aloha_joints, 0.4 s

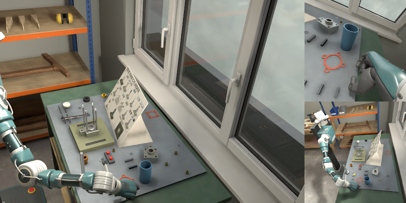R joints 22 51 22 59 63 -76 -23, 516 -590 810, 6 28 -96, 99 -17 1, 17, tips 17 24 107, 17 69 108, 6 43 75, -10 40 66, -22 39 60. Torso joints 625. Base. Camera 174 -1431 1920, 39 73 -56, 90 -43 6
[0.390, 0.883, 0.386, 1.028, 1.094, -1.323, -0.408, 0.18, 0.017, 0.024, 0.107, 0.017, 0.069, 0.108, 0.006, 0.043, 0.075, -0.010, 0.040, 0.066, -0.022, 0.039, 0.060, 0.625, 0.000, 0.000, 0.000]

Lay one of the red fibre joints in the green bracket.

[0.383, 0.854, 0.361, 1.140, 1.060, -1.335, -0.301, 0.18, 0.017, 0.025, 0.106, 0.017, 0.069, 0.107, 0.006, 0.044, 0.074, -0.011, 0.040, 0.066, -0.021, 0.039, 0.059, 0.625, 0.000, 0.000, 0.000]
